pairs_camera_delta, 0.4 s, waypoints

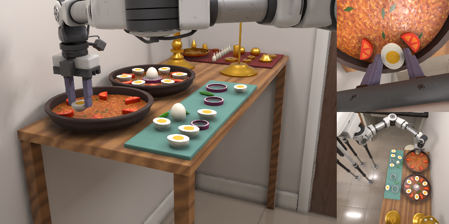R -227 -28 1036, 3 94 34, 91 12 -40, 40. Base. Camera 411, -2 -94 -35

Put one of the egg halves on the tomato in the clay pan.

position x=-5 y=+6 z=+4 rotation rx=+0.2 ry=+0.1 rz=+0.5 grip=-2
